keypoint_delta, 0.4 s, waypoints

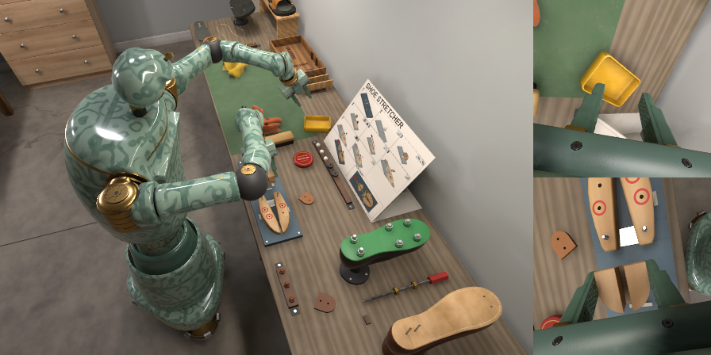R -42 916 805, 22 93 -31, -94 12 -30, 55. L 111 881 1184, 44 88 17, 81 -47 35, 42. Base. Camera 1015, -3 75 66, 100 4 0

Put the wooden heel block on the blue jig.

R500536535468504473485487483 L500500499 B500500500
